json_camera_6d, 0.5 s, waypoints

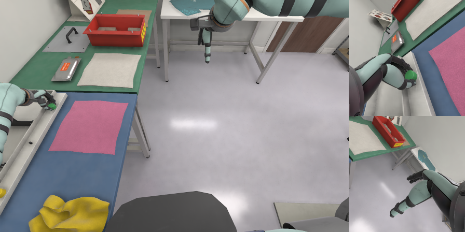R 95 -211 491, -1 57 82, -10 -82 57, 81, tips 13 -10 103, 18 89 104, 3 89 105. L -551 -46 683, -1 57 82, 24 80 -55, 20, tips 12 -22 104, 21 -54 106, 5 -54 105. Base. Camera 576, 1 -57 -82
{"right": {"position": [0.095, -0.211, 0.491], "rotation": [-0.994, 0.081, -0.066, -0.105, -0.816, 0.568], "gripper": 0.081, "thumb": [0.013, -0.010, 0.103], "index": [0.018, 0.089, 0.104], "middle": [0.003, 0.089, 0.105]}, "left": {"position": [-0.551, -0.046, 0.683], "rotation": [0.970, -0.197, 0.144, 0.244, 0.798, -0.552], "gripper": 0.020, "thumb": [0.012, -0.022, 0.104], "index": [0.021, -0.054, 0.106], "middle": [0.005, -0.054, 0.105]}, "base": [0.000, 0.000, 0.000]}

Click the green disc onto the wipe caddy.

{"right": {"position": [0.095, -0.211, 0.491], "rotation": [-0.994, 0.081, -0.066, -0.105, -0.816, 0.569], "gripper": 0.081, "thumb": [0.013, -0.010, 0.103], "index": [0.018, 0.089, 0.104], "middle": [0.003, 0.089, 0.105]}, "left": {"position": [-0.551, -0.047, 0.682], "rotation": [0.970, -0.196, 0.145, 0.244, 0.798, -0.551], "gripper": 0.036, "thumb": [0.012, -0.011, 0.104], "index": [0.021, -0.065, 0.105], "middle": [0.005, -0.065, 0.105]}, "base": [0.000, 0.000, 0.000]}
